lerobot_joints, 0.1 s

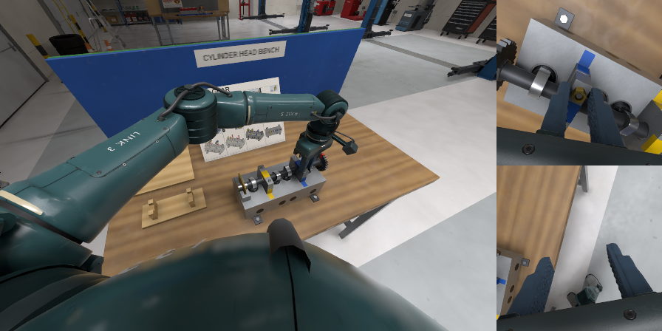R joints 76 80 -39 117 -93 116 62, 376 -418 389, 28 -15 -95, -51 -86 -1, 58. L joints 87 -9 -96 57 -89 83 -68, 488 -108 160, 0 0 -100, -71 70 0, 21. Torso joints 462. Base. Head 10 49. Camera 106 14 567, 65 12 -75, 18 -98 0
{"right_j1.pos": 75.8, "right_j2.pos": 79.9, "right_j3.pos": -39.2, "right_j4.pos": 116.7, "right_j5.pos": -93.1, "right_j6.pos": 115.6, "right_j7.pos": 61.7, "right_grip.pos": 53, "left_j1.pos": 87.4, "left_j2.pos": -9.4, "left_j3.pos": -96.3, "left_j4.pos": 57.5, "left_j5.pos": -88.9, "left_j6.pos": 83.5, "left_j7.pos": -67.6, "left_grip.pos": 19, "t1.pos": 461.6, "forward.pos": 0.0, "left.pos": 0.0, "turn_left.pos": 0.0, "pan.pos": 10.1, "tilt.pos": 48.6}

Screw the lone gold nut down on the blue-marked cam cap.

{"right_j1.pos": 75.8, "right_j2.pos": 79.9, "right_j3.pos": -39.2, "right_j4.pos": 116.7, "right_j5.pos": -93.1, "right_j6.pos": 115.6, "right_j7.pos": 61.6, "right_grip.pos": 53, "left_j1.pos": 87.5, "left_j2.pos": -9.4, "left_j3.pos": -96.5, "left_j4.pos": 57.6, "left_j5.pos": -88.9, "left_j6.pos": 83.4, "left_j7.pos": -37.5, "left_grip.pos": 19, "t1.pos": 461.6, "forward.pos": 0.0, "left.pos": 0.0, "turn_left.pos": 0.0, "pan.pos": 10.2, "tilt.pos": 48.6}
